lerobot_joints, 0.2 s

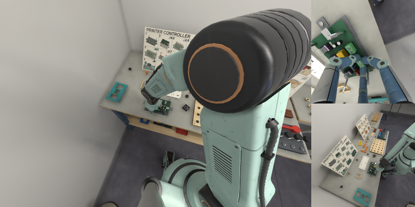R joints -47 29 119 -20 24 -57, 299 320 34, 9 2 -100, -53 85 -3, 11, tips 0 -17 145, 3 2 144, -17 10 145. Torso joints 288. Base. Camera 31 227 670, 44 13 -89, 28 -96 0
{"j1.pos": -46.9, "j2.pos": 29.3, "j3.pos": 118.5, "j4.pos": -20.3, "j5.pos": 24.3, "j6.pos": -57.3, "grip.pos": 8, "thumb_x.pos": 0.0, "thumb_y.pos": -16.9, "thumb_z.pos": 144.9, "index_x.pos": 3.1, "index_y.pos": 2.4, "index_z.pos": 144.1, "middle_x.pos": -17.3, "middle_y.pos": 9.9, "middle_z.pos": 145.1, "t1.pos": 288.4, "forward.pos": 0.0, "left.pos": 0.0, "turn_left.pos": 0.0}

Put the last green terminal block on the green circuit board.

{"j1.pos": -46.8, "j2.pos": 29.2, "j3.pos": 118.4, "j4.pos": -19.6, "j5.pos": 24.8, "j6.pos": -58.0, "grip.pos": 0, "thumb_x.pos": 0.0, "thumb_y.pos": -2.0, "thumb_z.pos": 138.0, "index_x.pos": -13.5, "index_y.pos": -7.6, "index_z.pos": 131.3, "middle_x.pos": 2.7, "middle_y.pos": -1.3, "middle_z.pos": 134.1, "t1.pos": 288.0, "forward.pos": -0.1, "left.pos": 0.0, "turn_left.pos": 0.0}
